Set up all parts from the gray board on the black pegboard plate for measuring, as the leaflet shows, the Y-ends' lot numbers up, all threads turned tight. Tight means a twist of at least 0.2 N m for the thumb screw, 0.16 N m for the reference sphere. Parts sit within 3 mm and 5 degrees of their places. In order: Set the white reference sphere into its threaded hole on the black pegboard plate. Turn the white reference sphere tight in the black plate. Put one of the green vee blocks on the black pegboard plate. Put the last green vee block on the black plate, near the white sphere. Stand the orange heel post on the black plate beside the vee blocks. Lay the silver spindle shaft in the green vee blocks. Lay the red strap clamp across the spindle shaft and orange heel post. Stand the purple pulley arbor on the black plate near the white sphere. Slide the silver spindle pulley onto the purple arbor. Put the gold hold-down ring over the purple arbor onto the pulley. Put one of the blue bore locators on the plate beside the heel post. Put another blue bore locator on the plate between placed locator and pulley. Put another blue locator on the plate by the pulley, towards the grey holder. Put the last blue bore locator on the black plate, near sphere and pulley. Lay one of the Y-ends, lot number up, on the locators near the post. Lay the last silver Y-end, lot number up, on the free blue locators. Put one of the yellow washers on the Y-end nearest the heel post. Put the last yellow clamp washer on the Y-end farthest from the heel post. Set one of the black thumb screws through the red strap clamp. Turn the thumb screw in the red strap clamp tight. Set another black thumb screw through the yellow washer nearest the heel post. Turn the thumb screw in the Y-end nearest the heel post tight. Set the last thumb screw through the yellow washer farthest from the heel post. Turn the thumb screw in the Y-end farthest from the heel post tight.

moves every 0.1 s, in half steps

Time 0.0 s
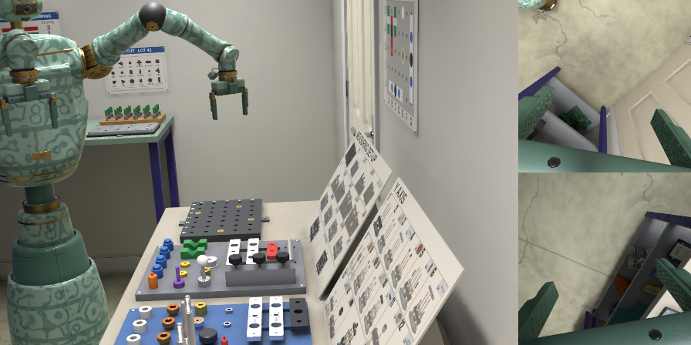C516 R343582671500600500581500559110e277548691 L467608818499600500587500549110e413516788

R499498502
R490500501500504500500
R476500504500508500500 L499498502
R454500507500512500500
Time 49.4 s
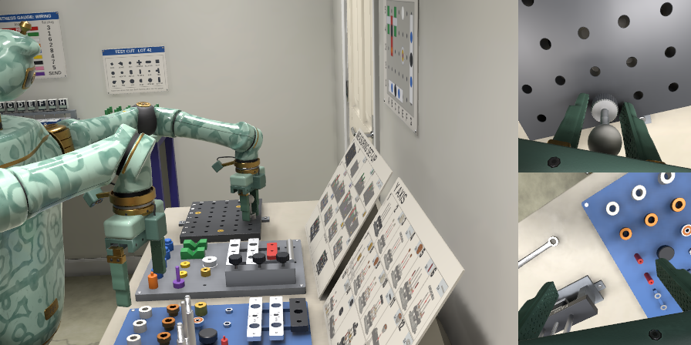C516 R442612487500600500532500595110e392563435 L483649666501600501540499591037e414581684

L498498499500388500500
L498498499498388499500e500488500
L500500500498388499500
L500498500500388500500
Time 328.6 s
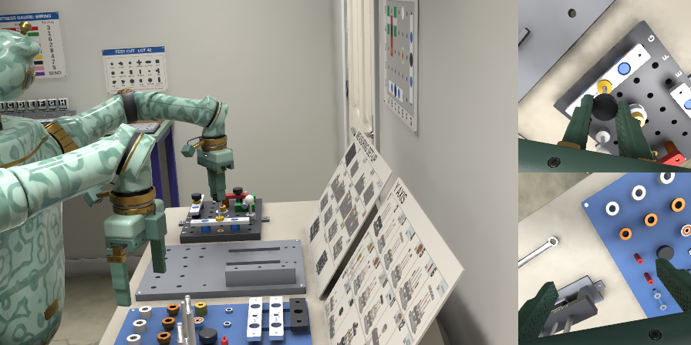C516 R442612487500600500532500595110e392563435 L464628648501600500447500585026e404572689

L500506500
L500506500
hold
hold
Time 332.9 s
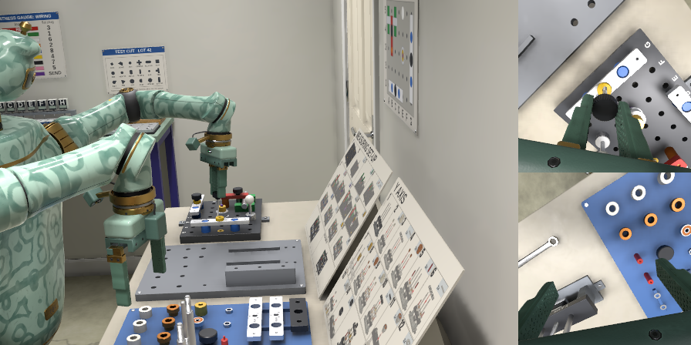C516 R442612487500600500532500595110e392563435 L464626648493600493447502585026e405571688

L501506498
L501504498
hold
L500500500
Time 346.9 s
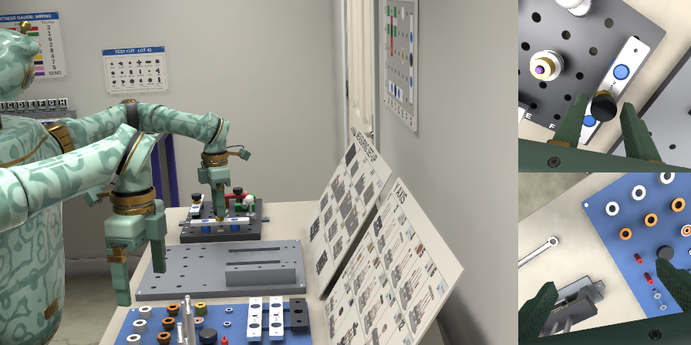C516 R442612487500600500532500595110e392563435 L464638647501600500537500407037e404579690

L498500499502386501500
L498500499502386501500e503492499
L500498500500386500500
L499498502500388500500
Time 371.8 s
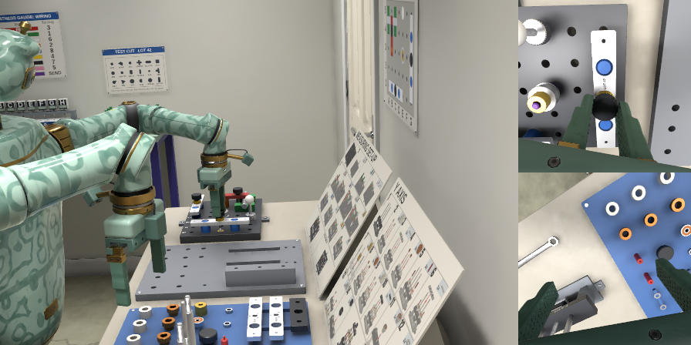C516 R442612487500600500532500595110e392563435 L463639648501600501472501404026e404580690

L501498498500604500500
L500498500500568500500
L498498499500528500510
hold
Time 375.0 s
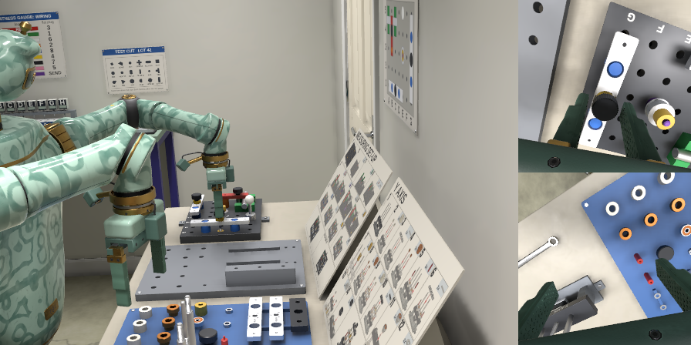C516 R442612487500600500532500595110e392563435 L464639647500600501494499600036e405576689

hold
hold
hold
L498500499500508500500
L498500499500546500500
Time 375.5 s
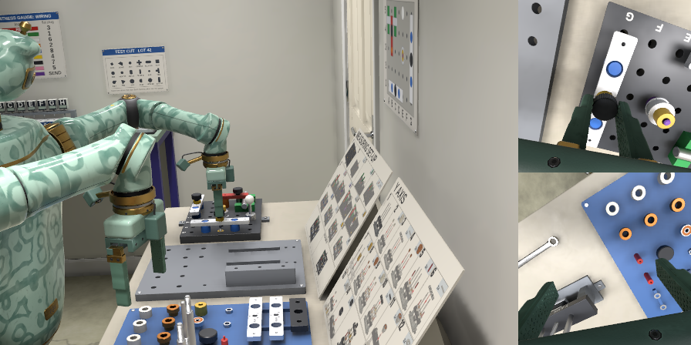C516 R442612487500600500532500595110e392563435 L464639647500600501495499600026e405576689

L498500499500588500500
L500500500500608500500
L500500500500610500500
L498500499500612500500
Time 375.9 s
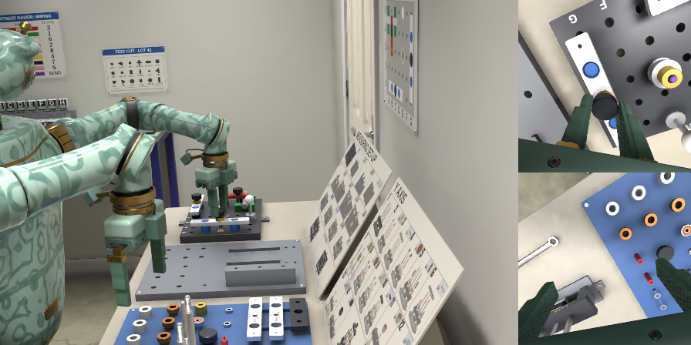C516 R442612487500600500532500595110e392563435 L464639647501600501569499572027e405578689

L497498501500614500500
L500498500500614500500e499496502
L500500500500612500500
L500498500500612500500
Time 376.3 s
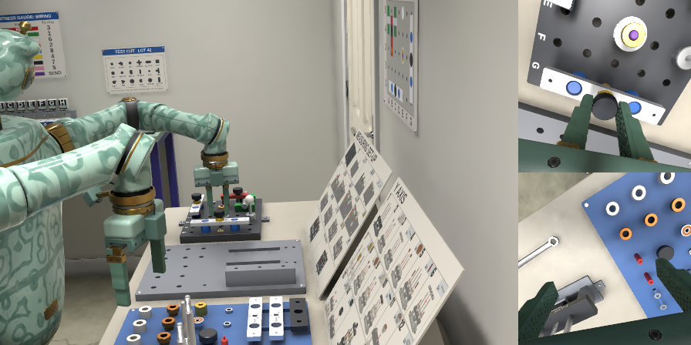C516 R442612487500600500532500595110e392563435 L463639647501600501600500499027e405578689

L499500502500614500500
L500500500500614500500
L500500500500612500500
L500498500500612500500
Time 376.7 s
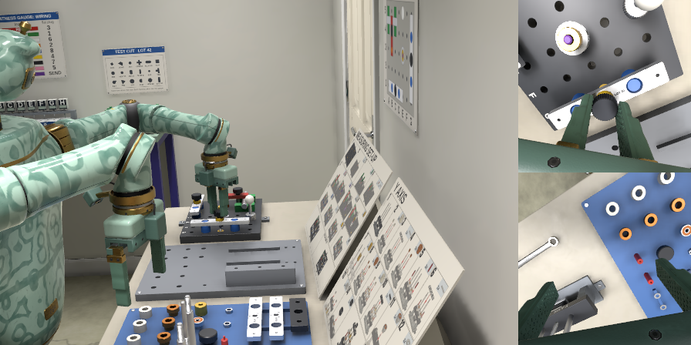C516 R442612487500600500532500595110e392563435 L463639647500600501568500426027e405579689

L500498500500612500500
L500500500500614500500
L500500500498612499500e500498500
L500500500498612499500
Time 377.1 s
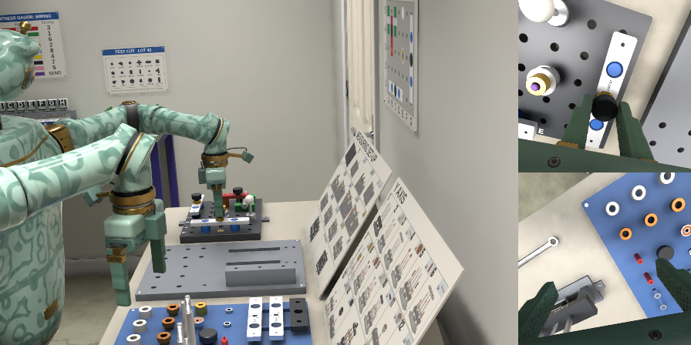C516 R442612487500600500532500595110e392563435 L464639648501600500493500400027e405580690

L498498499500612500500
L498498499500614500500
L500498500500606500500
L498500499500568500500
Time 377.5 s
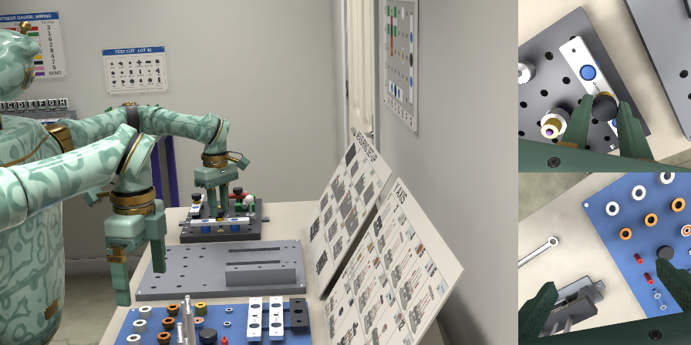C516 R442612487500600500532500595110e392563435 L464639647501600500426501433027e405581690

L500500500500526500510
hold
hold
hold
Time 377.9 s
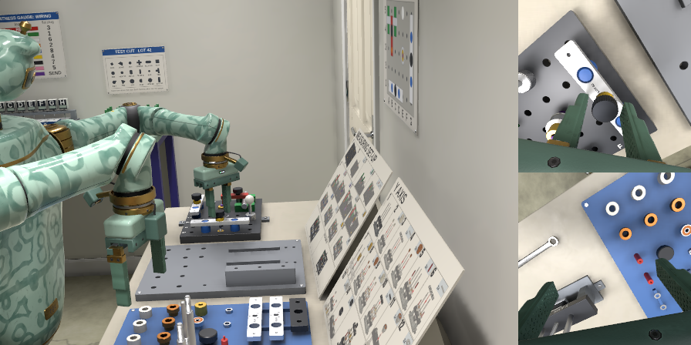C516 R442612487500600500532500595110e392563435 L464639647501600500422501437037e405581690

L497498501500492500500
L497498501500454500500
L498498499500414500500
L500500500500394500500
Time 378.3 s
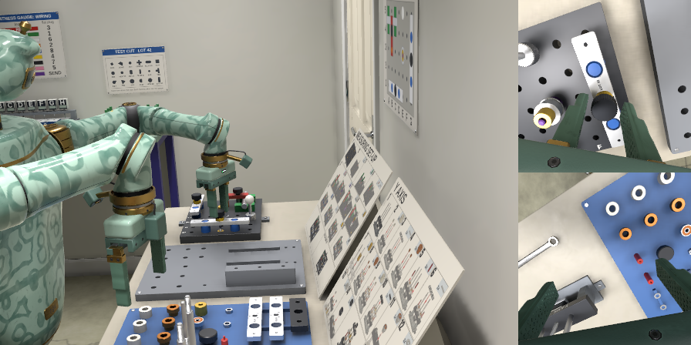C516 R442612487500600500532500595110e392563435 L464639647500600500455500411037e405581690

L500500500500390500500e499488502
L500498500500388500500
L500498500500388500500
L497500501500390500500
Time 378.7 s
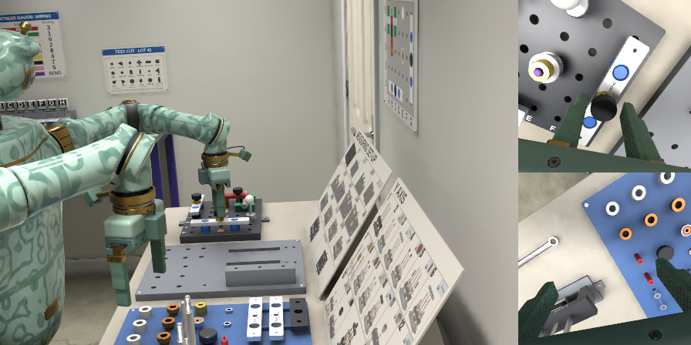C516 R442612487500600500532500595110e392563435 L464639647500600500535500406037e405580690

L497500501500390500500
L498498499500388500500
L500498500502388501500
L500498500502388501500
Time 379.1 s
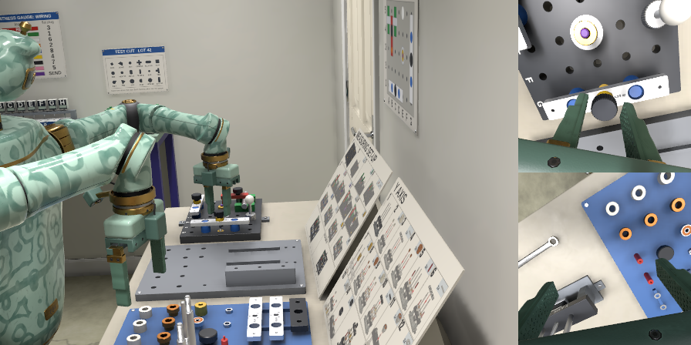C516 R442612487500600500532500595110e392563435 L464639647500600500592500461037e405579690

L500500500500390500500e503488499
L498500499500390500500
L500498500500388500500
L497500501500388500500
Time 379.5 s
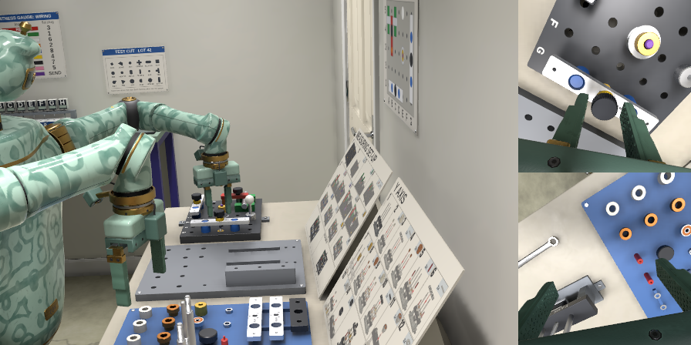C516 R442612487500600500532500595110e392563435 L464639647500600500591500541037e405578689

L499498502500390500500
L500498500500390500500
L500498500500388500500
L498500499500388500500
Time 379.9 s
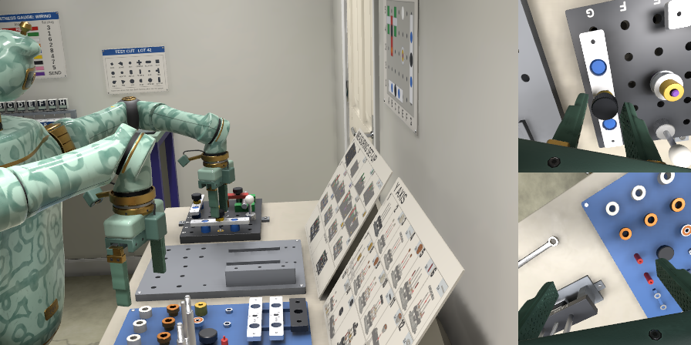C516 R442612487500600500532500595110e392563435 L464639647501600500533500594037e405577689

L497500501500396500500e503490499
L499500502500434500500
L500498500500476500500
hold
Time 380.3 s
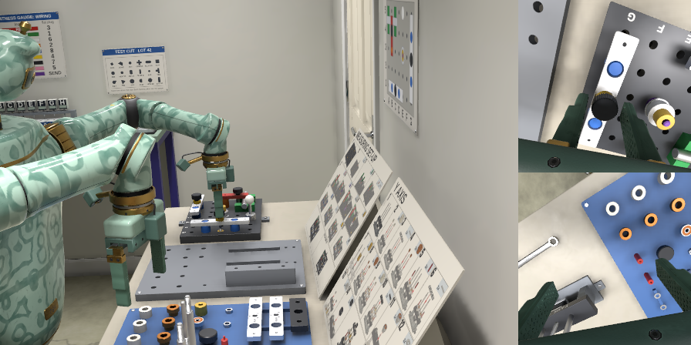C516 R442612487500600500532500595110e392563435 L464639647500600500494500600037e405576689

hold
hold
L498500499500500500463
hold
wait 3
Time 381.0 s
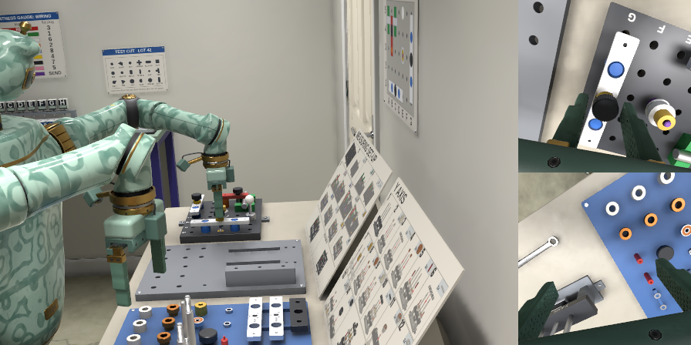C516 R442612487500600500532500595110e392563435 L464639647500600500494500600030e405576689

hold
hold
hold
L498500499500506500500
L498500499500542500500
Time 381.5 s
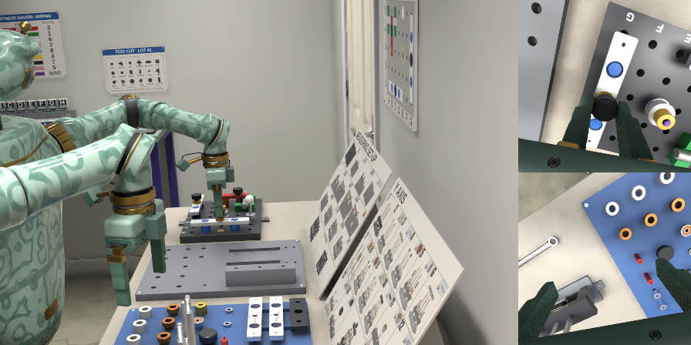C516 R442612487500600500532500595110e392563435 L463639647500600501498499600026e405576689

L500500500500582500500
L500500500500600500500
L498500499500602500500
L498500499500604500500
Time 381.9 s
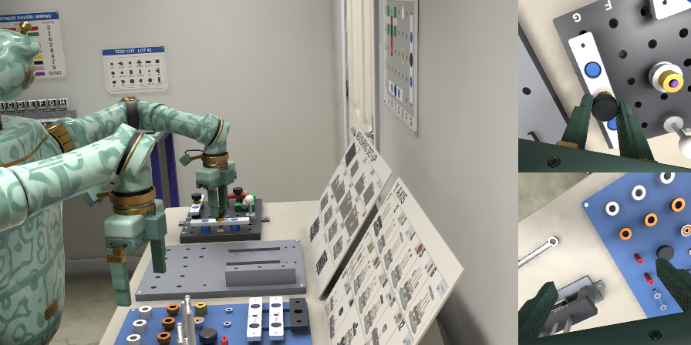C516 R442612487500600500532500595110e392563435 L464639647501600501557499582027e405578689

L500498500500604500500
L500498500500604500500
L500498500500604500500e499496502
L499500502500604500500
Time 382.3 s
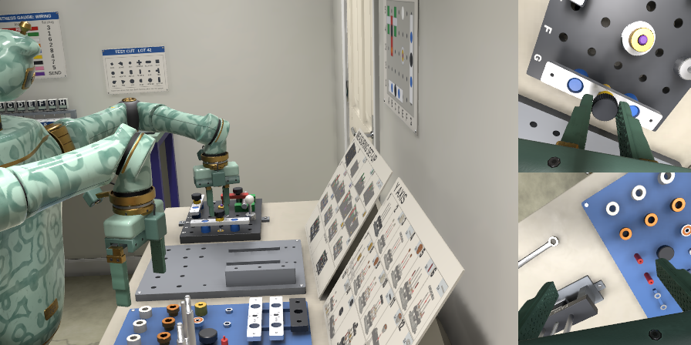C516 R442612487500600500532500595110e392563435 L463639647500600501599500512027e405578689

L500500500500604500500
L500500500500604500500
L500500500500604500500
L500498500500604500500
